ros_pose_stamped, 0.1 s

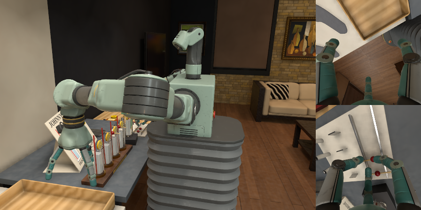R 439 -595 71, 17 -19 -97, -65 71 -26, 29, tips 0 -22 147, 20 11 147, -19 11 147. L 320 438 272, 0 0 -100, 0 -100 0, 142, tips 0 82 147, 71 -41 147, -71 -41 147. Base. Camera -65 1047 670, 21 -94 -26, -97 -22 1
right_pose: {position: {x: 0.4392, y: -0.5947, z: 0.0711}, orientation: {x: -0.359, y: 0.924, z: -0.122, w: 0.044}}
right_gripper: {position: 0.0286}
right_thumb: {thumb_x: 0.0000, thumb_y: -0.0220, thumb_z: 0.1465}
right_index: {index_x: 0.0196, index_y: 0.0112, index_z: 0.1468}
right_middle: {middle_x: -0.0194, middle_y: 0.0110, middle_z: 0.1470}
left_pose: {position: {x: 0.3196, y: 0.4383, z: 0.2722}, orientation: {x: 1.000, y: 0.000, z: -0.001, w: 0.000}}
left_gripper: {position: 0.1421}
left_thumb: {thumb_x: 0.0000, thumb_y: 0.0820, thumb_z: 0.1466}
left_index: {index_x: 0.0711, index_y: -0.0410, index_z: 0.1465}
left_middle: {middle_x: -0.0711, middle_y: -0.0410, middle_z: 0.1465}
base: {forward: 0.0000, left: 0.0000, turn_left: 0.000}

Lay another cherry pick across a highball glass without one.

right_pose: {position: {x: 0.4406, y: -0.5928, z: 0.0497}, orientation: {x: -0.358, y: 0.924, z: -0.122, w: 0.048}}
right_gripper: {position: 0.0285}
right_thumb: {thumb_x: 0.0000, thumb_y: -0.0214, thumb_z: 0.1466}
right_index: {index_x: 0.0193, index_y: 0.0111, index_z: 0.1467}
right_middle: {middle_x: -0.0193, middle_y: 0.0117, middle_z: 0.1467}
left_pose: {position: {x: 0.3197, y: 0.4382, z: 0.2721}, orientation: {x: 1.000, y: 0.000, z: -0.001, w: 0.001}}
base: {forward: 0.0000, left: -0.0001, turn_left: 0.000}
